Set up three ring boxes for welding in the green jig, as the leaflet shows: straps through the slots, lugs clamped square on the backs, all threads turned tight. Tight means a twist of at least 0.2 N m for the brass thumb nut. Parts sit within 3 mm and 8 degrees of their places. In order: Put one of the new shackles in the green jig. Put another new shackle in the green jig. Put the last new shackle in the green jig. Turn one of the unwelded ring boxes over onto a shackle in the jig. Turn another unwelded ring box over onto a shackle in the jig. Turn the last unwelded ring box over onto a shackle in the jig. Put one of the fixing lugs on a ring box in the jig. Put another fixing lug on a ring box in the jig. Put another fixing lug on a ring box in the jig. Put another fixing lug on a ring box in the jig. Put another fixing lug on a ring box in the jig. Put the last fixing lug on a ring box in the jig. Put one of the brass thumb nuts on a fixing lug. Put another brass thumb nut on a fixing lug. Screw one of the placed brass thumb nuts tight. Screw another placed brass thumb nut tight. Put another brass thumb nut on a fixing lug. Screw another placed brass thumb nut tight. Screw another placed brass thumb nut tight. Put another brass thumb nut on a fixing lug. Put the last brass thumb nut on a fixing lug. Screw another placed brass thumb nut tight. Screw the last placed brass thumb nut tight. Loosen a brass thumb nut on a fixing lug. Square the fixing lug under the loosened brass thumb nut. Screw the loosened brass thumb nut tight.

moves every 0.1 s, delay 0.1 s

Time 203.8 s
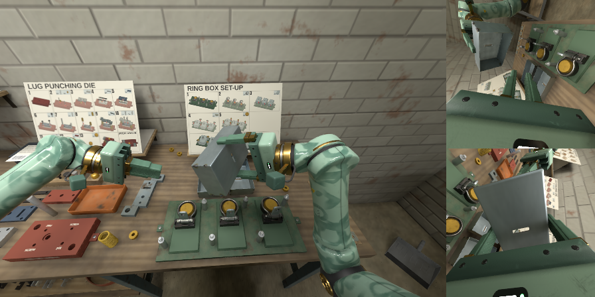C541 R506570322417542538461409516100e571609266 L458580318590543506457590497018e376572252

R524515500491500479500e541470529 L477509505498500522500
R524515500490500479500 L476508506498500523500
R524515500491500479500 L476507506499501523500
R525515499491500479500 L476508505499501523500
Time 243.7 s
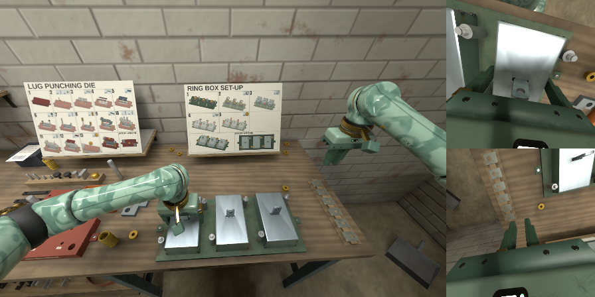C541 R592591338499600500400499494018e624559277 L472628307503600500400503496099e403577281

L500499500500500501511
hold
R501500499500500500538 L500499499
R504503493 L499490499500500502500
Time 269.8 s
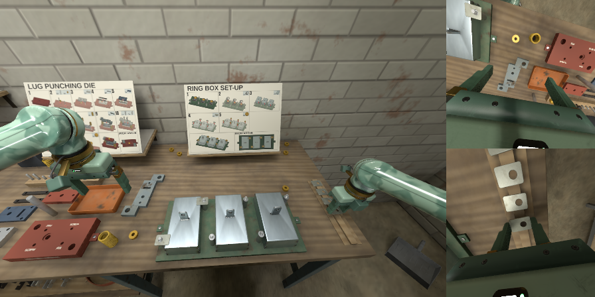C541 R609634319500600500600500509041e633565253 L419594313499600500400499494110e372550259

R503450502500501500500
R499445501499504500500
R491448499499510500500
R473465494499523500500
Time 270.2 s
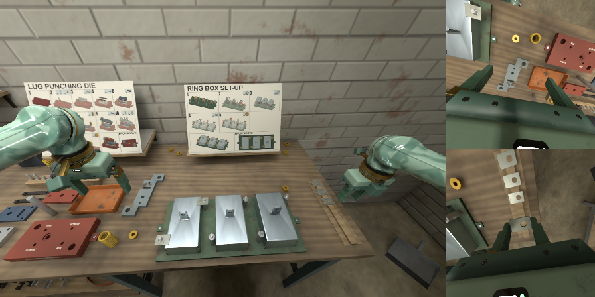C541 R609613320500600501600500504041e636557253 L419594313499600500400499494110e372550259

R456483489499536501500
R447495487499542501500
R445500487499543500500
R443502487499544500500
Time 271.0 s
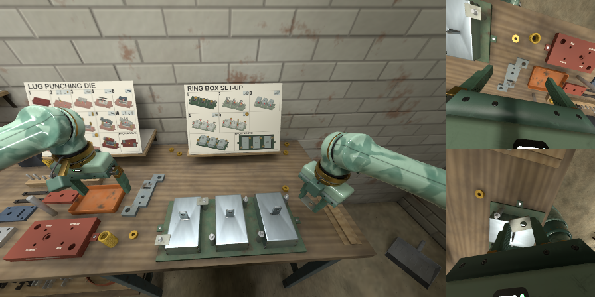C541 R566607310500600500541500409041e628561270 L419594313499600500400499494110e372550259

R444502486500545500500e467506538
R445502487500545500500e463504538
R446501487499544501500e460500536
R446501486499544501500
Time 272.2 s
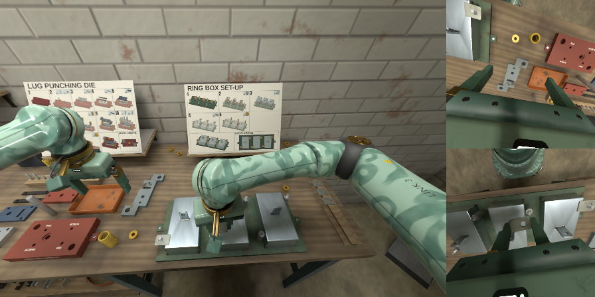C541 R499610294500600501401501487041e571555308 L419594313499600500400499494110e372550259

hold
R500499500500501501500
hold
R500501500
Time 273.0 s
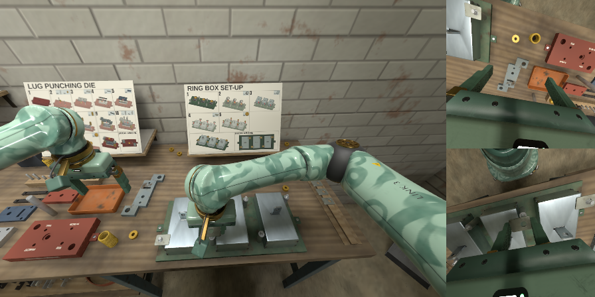C541 R496615294500600500400500494041e567557308 L419594313499600500400499494110e372550259

R500513500
R500509499
R500507500
R500507500
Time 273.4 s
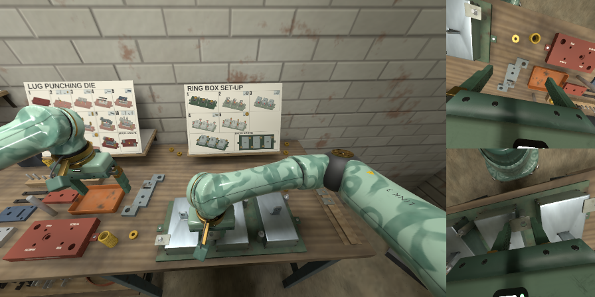C541 R496621294500600500400500494041e567563306 L419594313499600500400499494110e372550259

R500507499
R500507499
hold
hold
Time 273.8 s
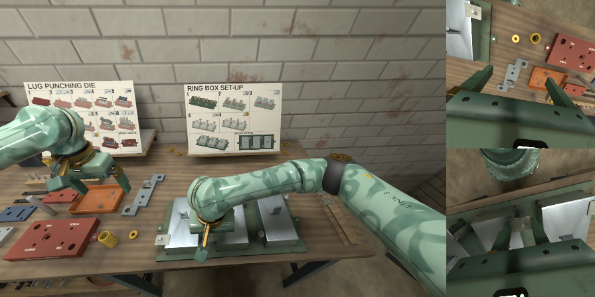C541 R496624294500600500400500494041e567565305 L419594313499600500400499494110e372550259

hold
R500500500
R500500500500500500513
hold
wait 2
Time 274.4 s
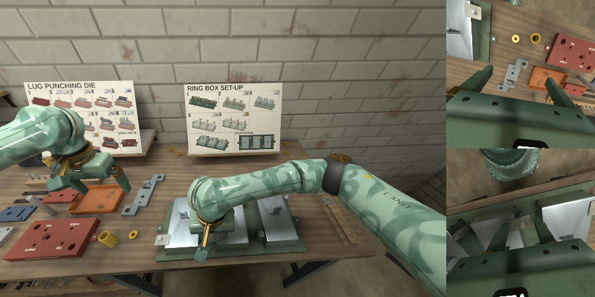C541 R496624294500600500400500494054e567566305 L419594313499600500400499494110e372550259

R500497499
R501487499
R502475500
R509464504e509474507
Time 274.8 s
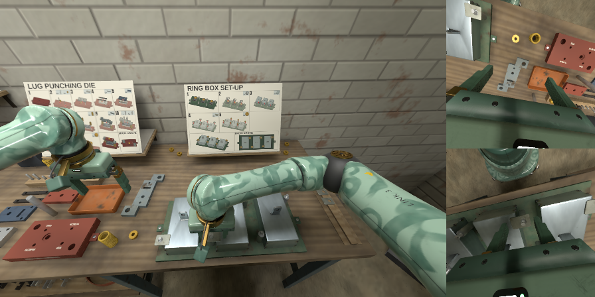C541 R496620294500600500400500494054e567564306 L419594313499600500400499494110e372550259

R518461508500500500503e519473505
R534474514e535481499
R547491519e549494492
R553499522e555501486
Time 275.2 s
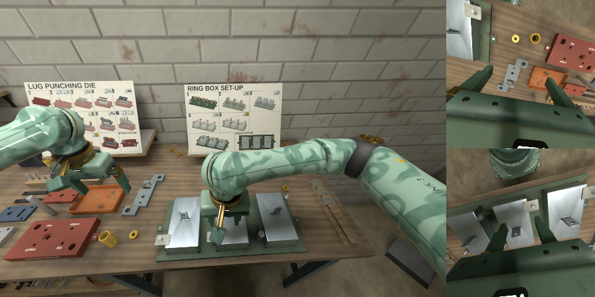C541 R506608299499600500400499494057e576554308 L419594313499600500400499494110e372550259

R554501522e554501481
R554500522e551500477
R553500522e547500475
R554501522e543499473
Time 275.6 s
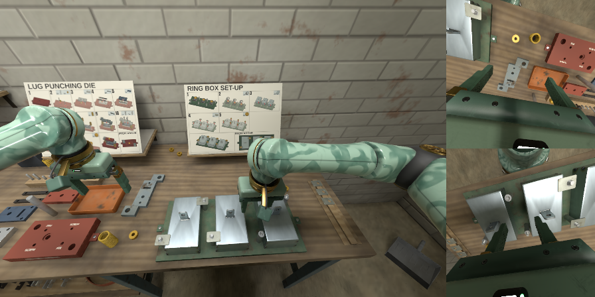C541 R529608308499600500400499494057e599554300 L419594313499600500400499494110e372550259

R553501522e538499472
R553500522
R553500521
R553501521
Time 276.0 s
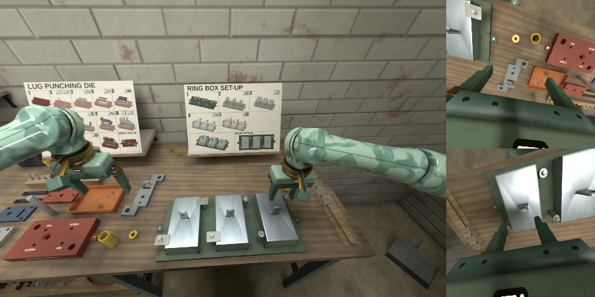C541 R552608318499600500400499494057e616554287 L419594313499600500400499494110e372550259

R553500522
R553500522
R553500522
R553500522
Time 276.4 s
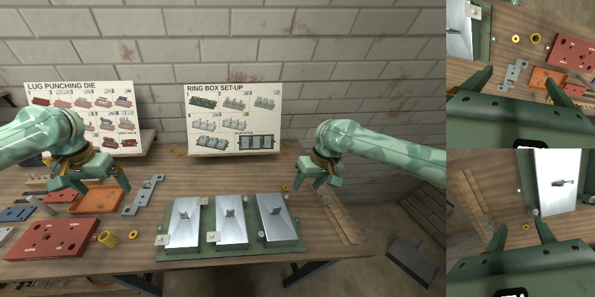C541 R576608327499600500400499494057e626552277 L419594313499600500400499494110e372550259

R553500522
R553501523
R549505521
R537521516
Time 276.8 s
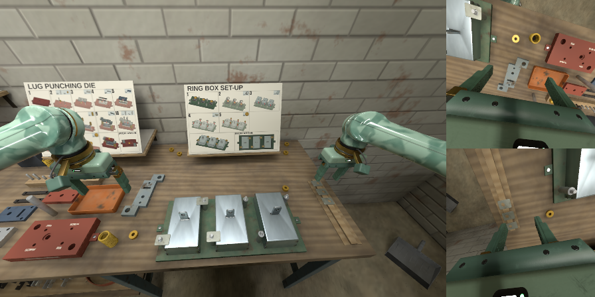C541 R598609337499600499400499494057e629551272 L419594313499600500400499494110e372550259

R523536509
R510536504
R502528501
R498516500
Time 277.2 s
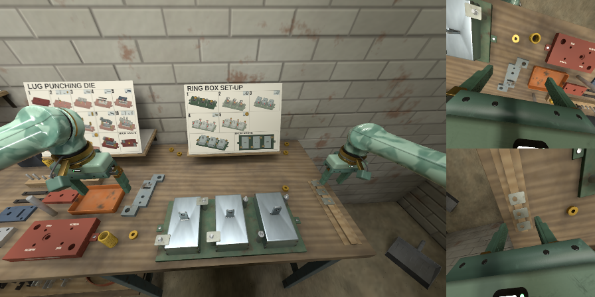C541 R608622340499600499400499494057e628555272 L419594313499600500400499494110e372550259

hold
hold
hold
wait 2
R501506493
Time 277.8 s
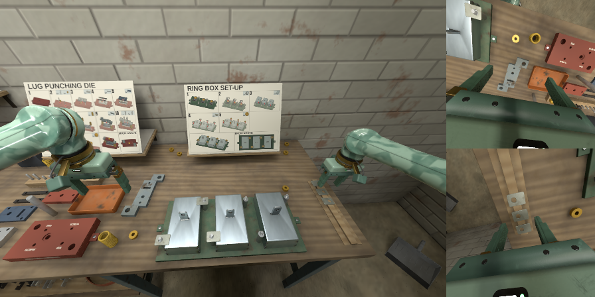C541 R607624340500600500400500494057e627557272 L419594313499600500400499494110e372550259

R501512486500501500500
R502517480500502500500
R502519479
R501518483500501500500
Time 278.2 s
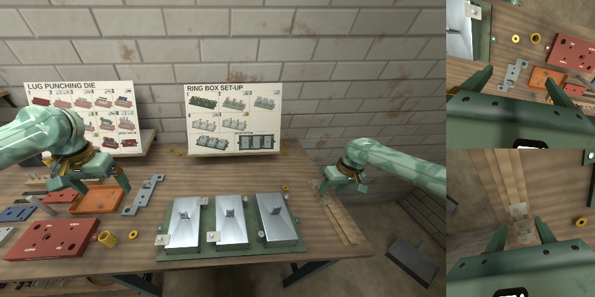C541 R608630334500600500400500496057e629558269 L419594313499600500400499494110e372550259

R500516489500501500500
R500514495
R500512498
R500506500
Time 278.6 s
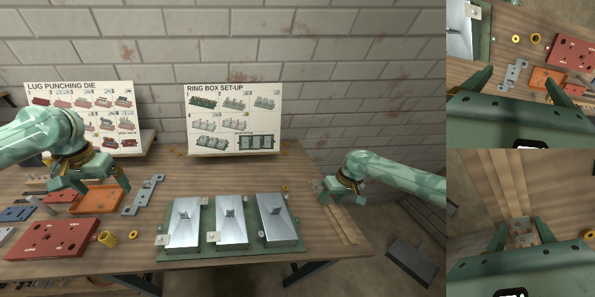C541 R608637330500600500400500497057e631559265 L419594313499600500400499494110e372550259

hold
hold
R500500499500500500460
R500500500500500500460
R500500500500500500460
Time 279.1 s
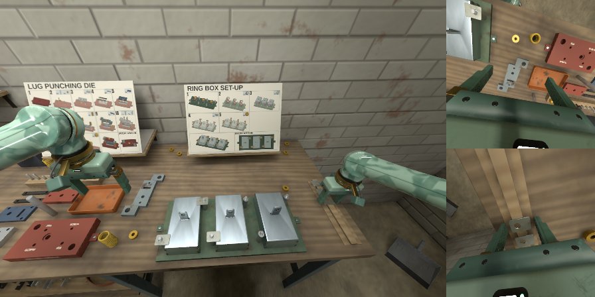C541 R608638330500600500400500497051e630560266 L419594313499600500400499494110e372550259

R500499500500500500490
R500499499500500500490
R500499499500500500490
hold
R500500500
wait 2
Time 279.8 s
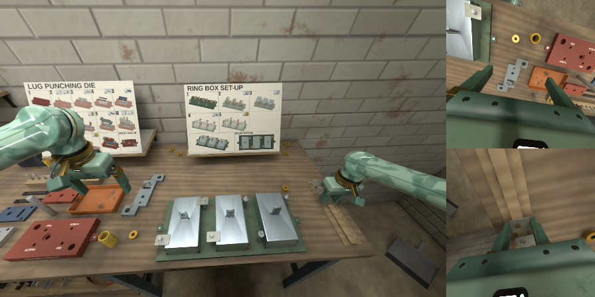C541 R608638330500600500400500497041e630560266 L419594313499600500400499494110e372550259

hold
R500486500
R500471500
R501457499
R499449499
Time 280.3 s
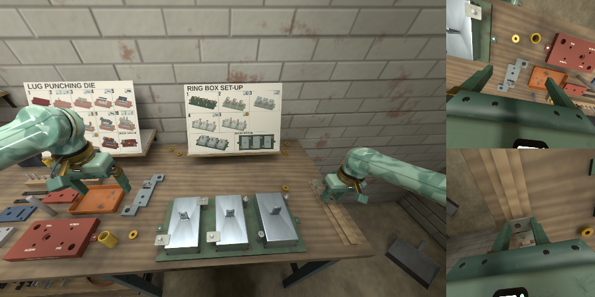C541 R608632330500600500400500497041e631558265 L419594313499600500400499494110e372550259

R491446499
R479452499
R462470498
R448489497
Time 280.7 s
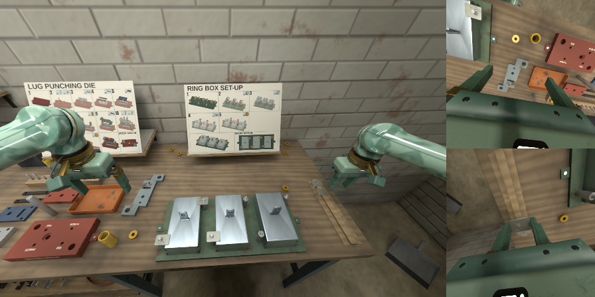C541 R604611330500600500400500497041e633551264 L419594313499600500400499494110e372550259

R442499496500499500500
R441501496
R442501496
R441501496
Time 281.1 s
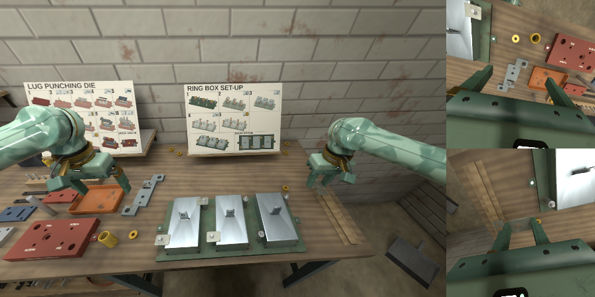C541 R580608329500600500400501496041e627553274 L419594313499600500400499494110e372550259

R441501496499499501500
R442501497
R442502496
R442502496
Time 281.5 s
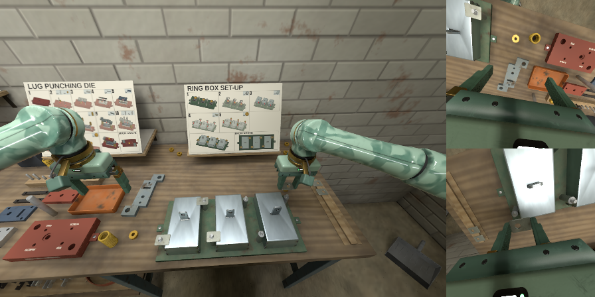C541 R555609327500600499400500496041e615556288 L419594313499600500400499494110e372550259

R444501496501499500500
R447501496
R458501497
R470500498
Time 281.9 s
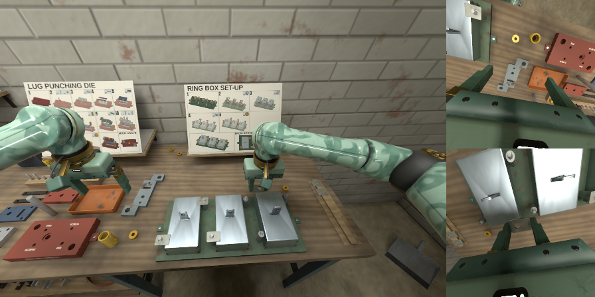C541 R530610326501600500400501495041e597556300 L419594313499600500400499494110e372550259

R485499499
R496499499
hold
hold
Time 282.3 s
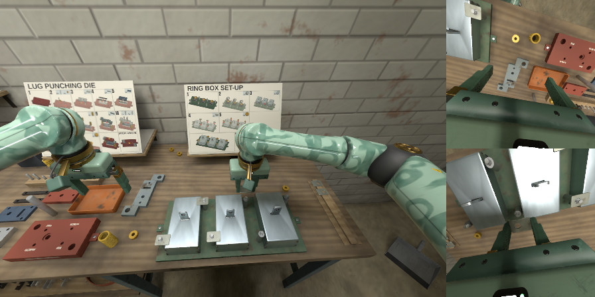C541 R522610326500600500400500495041e590556303 L419594313499600500400499494110e372550259

R500512500
R501523499500499500500
R501524499
R501519499e500516495
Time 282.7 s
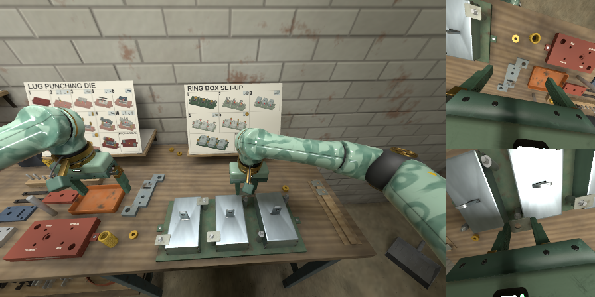C541 R522615325500600500400500494041e590559302 L419594313499600500400499494110e372550259

R500514499
R500510499
R500508500
R500508499
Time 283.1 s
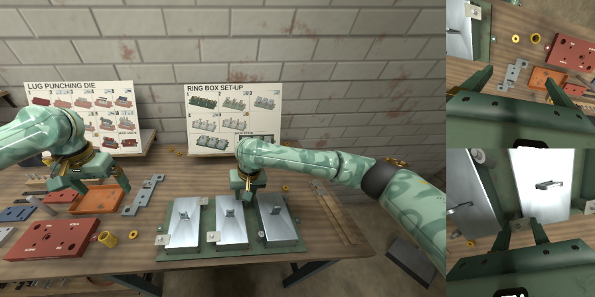C541 R522622325500600500400500494041e590565301 L419594313499600500400499494110e372550259

R500505500
R500501500
hold
hold
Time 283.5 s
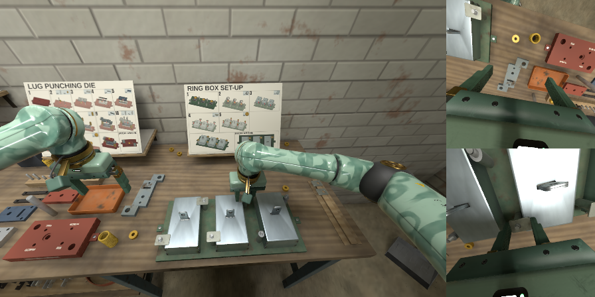C541 R522625325500600500400500494041e590566300 L419594313499600500400499494110e372550259

R500499499499500500513
hold
R500500500
hold
R500492500
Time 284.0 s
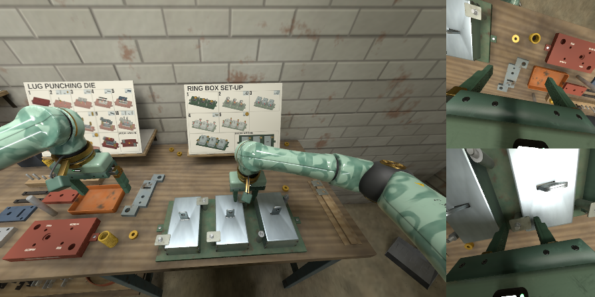C541 R522625325500600499400500494054e590566300 L419594313499600500400499494110e372550259

R500479500
R506468501
R516461504
R530466508500500500503
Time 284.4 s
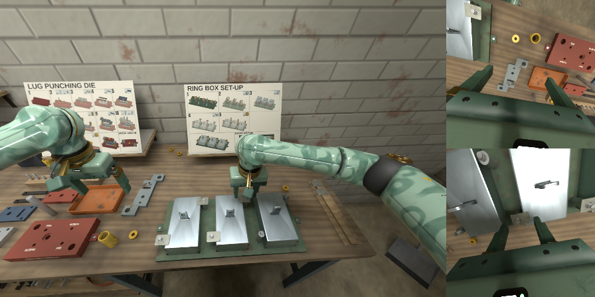C541 R523617326500600499400500494054e591561302 L419594313499600500400499494110e372550259

R545483513
R555496516e536501479
R558500518
R558501518
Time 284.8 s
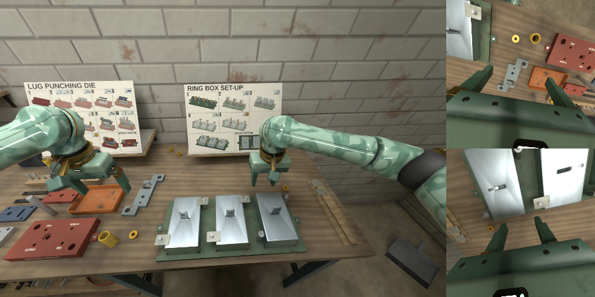C541 R541608331500600500400500494057e604555296 L419594313499600500400499494110e372550259

R556500517
R557500517
R557500517
R557500517
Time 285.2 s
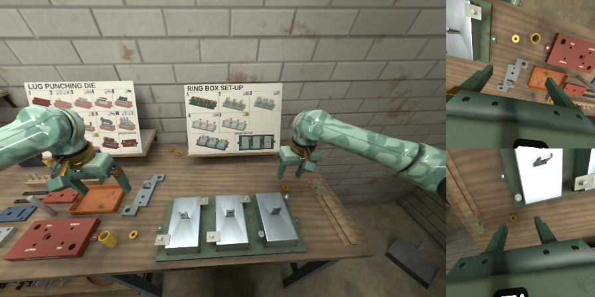C541 R566608338500600499400500494057e616555287 L419594313499600500400499494110e372550259

R556500517501500500500
R556501517
R557501517
R550511515
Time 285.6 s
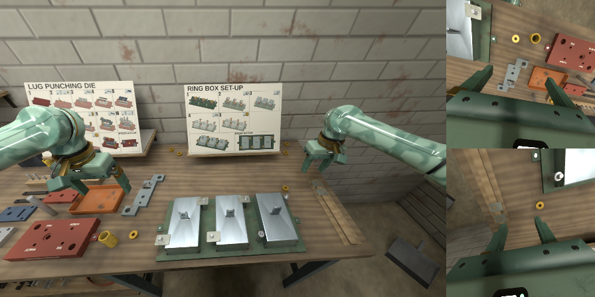C541 R590609346499600500400499494057e622554281 L419594313499600500400499494110e372550259

R535528510
R519538506
R507534502
R500522500
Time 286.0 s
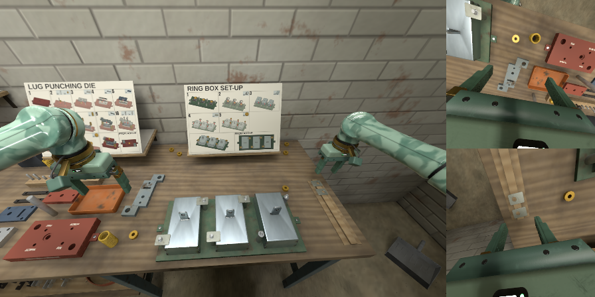C541 R607619350499600499400499494057e621558280 L419594313499600500400499494110e372550259

R498510500
R499502500
hold
hold
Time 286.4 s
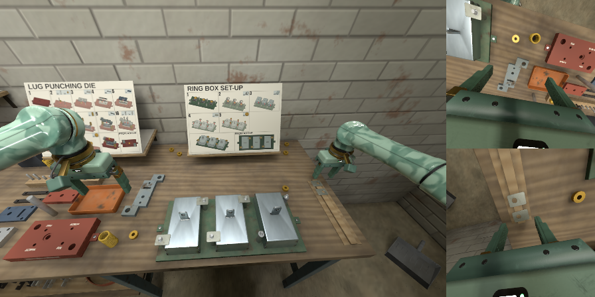C541 R607625351499600500400499494057e620560280 L419594313499600500400499494110e372550259

R500506493
R500512486
R501517481
R501519480
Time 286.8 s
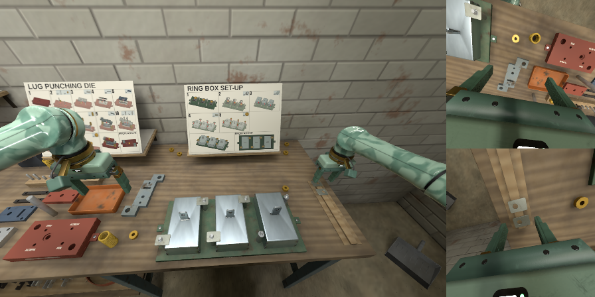C541 R607628347500600500400500494057e622561278 L419594313499600500400499494110e372550259

R501518484
R500515490
R500513495
R500511498
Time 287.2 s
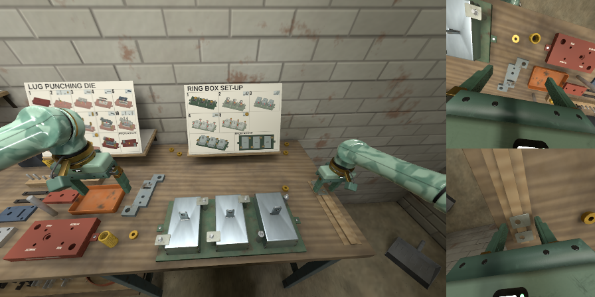C541 R607636341500600500400500494057e625563273 L419594313499600500400499494110e372550259

R500507500
R500502500
hold
R500499499500500500460
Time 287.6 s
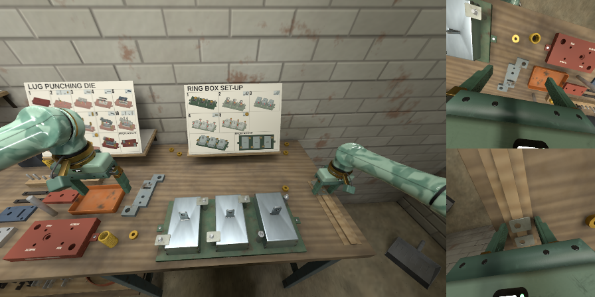C541 R607638341500600500400500494057e624565273 L419594313499600500400499494110e372550259

R500499500500500500460
R500500500500500500460
hold
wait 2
R500487500
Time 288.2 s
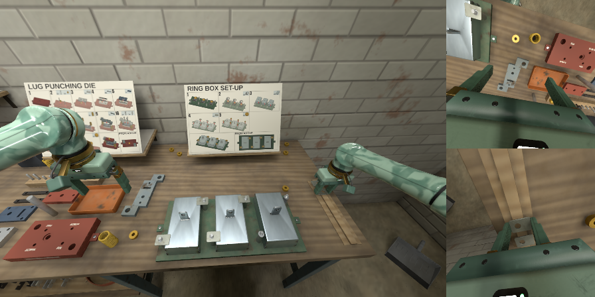C541 R607638341500600500400500494041e624565273 L419594313499600500400499494110e372550259

R501472500
R502458500
R502449500
R501444499500498500500
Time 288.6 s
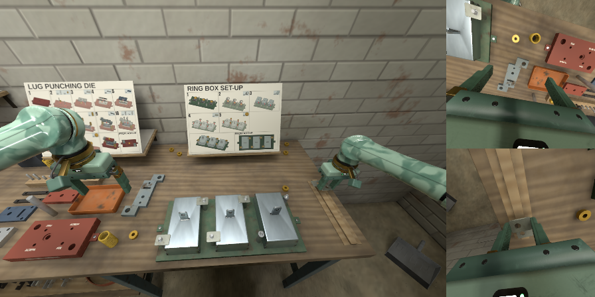C541 R608628341500600500400500494041e626560272 L419594313499600500400499494110e372550259

R497446497499494500500
R485460490499480500500
R472477482499465500500
R466491478500458500500
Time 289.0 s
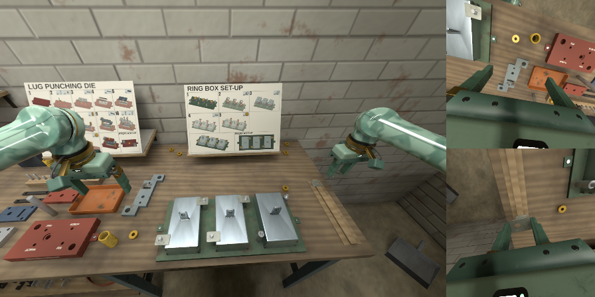C541 R605607339500600501402500480041e629552271 L419594313499600500400499494110e372550259

R464500477500456500500
R463504477499456500500
R463504477499456500500
R463504477500456500500
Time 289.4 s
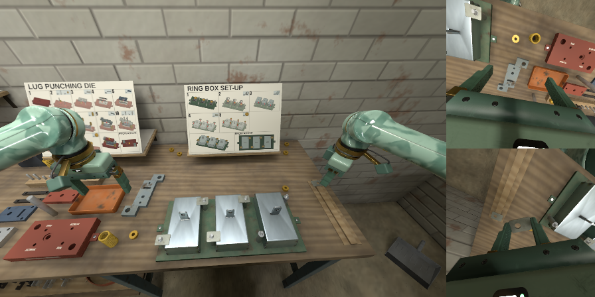C541 R590605330500600501434501425041e630553270 L419594313499600500400499494110e372550259

R463503477500456500500
R464504477499456500500
R463504477499455500500
R463503478500456501500
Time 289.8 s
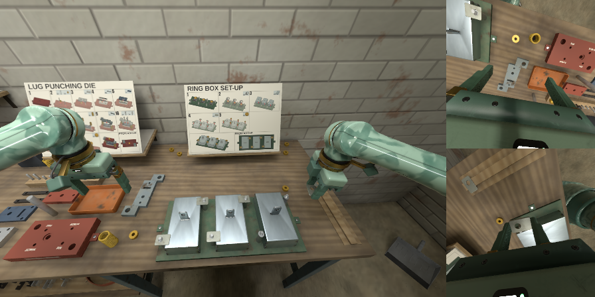C541 R574607320501600500494500400041e628557272 L419594313499600500400499494110e372550259

R464503478500457501500
R464503477500457500500
R464503477500457500500
R464504477500457500500
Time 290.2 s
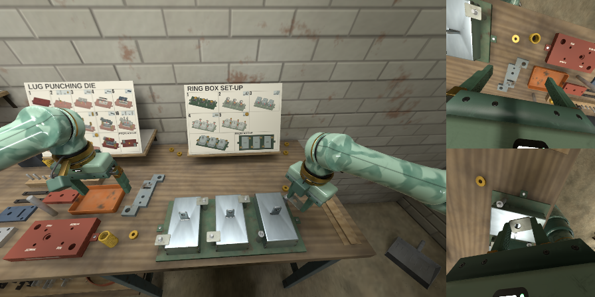C541 R558608311500600501557500418041e622562278 L419594313499600500400499494110e372550259

R464503478500457500500e475518518
R464503478500457500500
R467503479500460500500
R473502483500468500500
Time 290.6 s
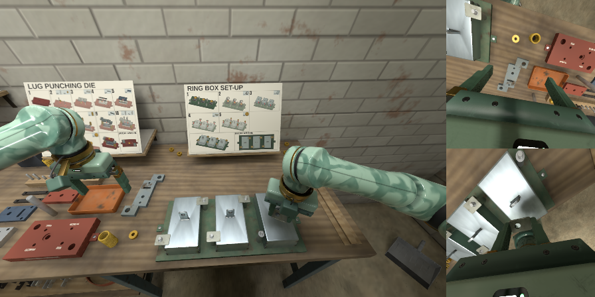C541 R543610301500600500595500470041e611569286 L419594313499600500400499494110e372550259

R481501488500478500500
R490500494500488501500
R498500498
hold
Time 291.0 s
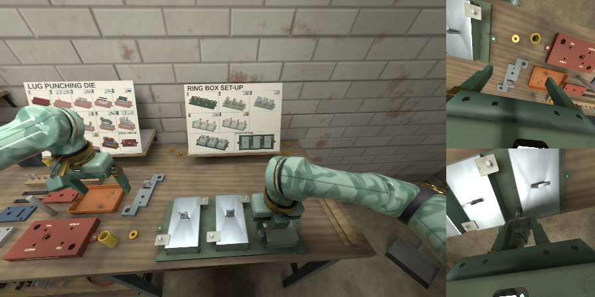C541 R534610296500600501600500506041e604572290 L419594313499600500400499494110e372550259

hold
R500511499
R500522499e498521487
R500523499
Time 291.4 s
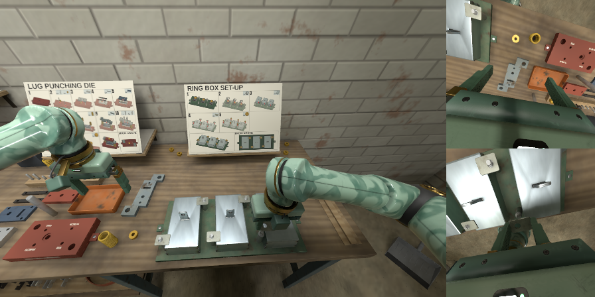C541 R534612296500600500600500506041e604574289 L419594313499600500400499494110e372550259

R501519499501500500500
R501514500
R500510500
R500508500
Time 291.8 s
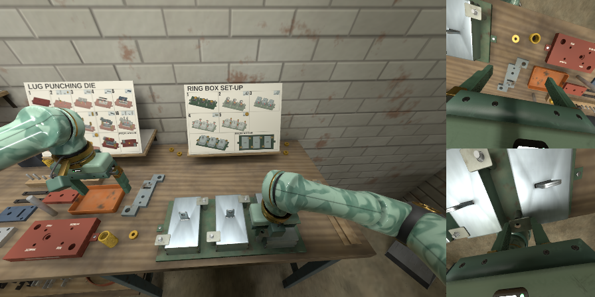C541 R534621296500600501600500506041e604581284 L419594313499600500400499494110e372550259

R500508499
R500505499
hold
hold
